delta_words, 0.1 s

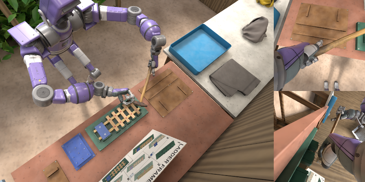R 40 909 341, 66 15 -74, 75 -4 66, 0, tips 18 39 106, 19 50 108, 6 44 67, -10 42 60. L 125 912 602, -68 73 -10, -72 -64 26, 0, tips 64 -97 78, 22 -38 63, 5 -41 52, -12 -41 47. Base. Camera 1770, 7 90 42, 100 -8 0

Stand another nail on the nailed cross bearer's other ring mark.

R down 8 tipaway 0t500503498i500497499m500500500r500500500 L up 1 tipnear 1t501501501i500499496m500497500r500499499
